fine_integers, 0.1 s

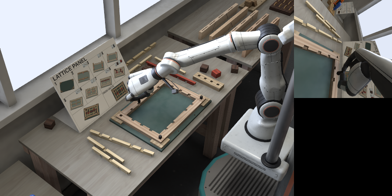R 586 327 81, 37 -24 -90, 51 86 -2, 0, tips 24 51 154, 26 79 156, 9 64 89, -14 61 80, -31 59 73. Base. Camera -312 1368 1318, 47 -58 -67, -78 -63 0
58613,32730,8148,7039,26108,-1919,0,2406,5057,15397,2592,7921,15648,932,6435,8870,-1406,6094,7967,-3104,5919,7255,0,0,0

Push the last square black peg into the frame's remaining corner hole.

59873,35440,8134,4993,26538,-1298,0,2514,5424,15242,2671,7528,15362,932,6362,8896,-1425,6135,7937,-3037,5875,7302,1,15,0
